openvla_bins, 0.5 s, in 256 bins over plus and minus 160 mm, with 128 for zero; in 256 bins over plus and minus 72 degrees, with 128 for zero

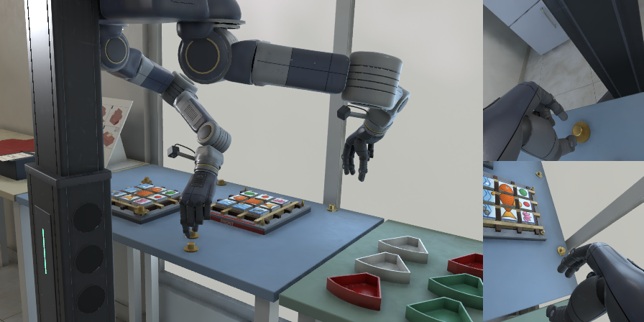R 297 30 1292, -2 97 22, -23 -22 95, 50, tips 15 14 125, 24 78 125, 7 79 126, -10 40 66, -21 39 60. L -121 166 1202, -2 97 22, 29 -21 93, 13, tips 15 -27 124, 15 -67 125, 6 -44 74, -10 -40 66, -22 -39 60. Base. Camera 491, 2 -97 -23

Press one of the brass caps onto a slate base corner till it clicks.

128 128 128 128 128 128 132 128 128 128 128 128 128 128 128 128 128 128 128 128 128 128 127 150 132 128 128 128 36 128 128 128 128 128 128 128 128 128 128 128 128 128 128 128 128 128 128
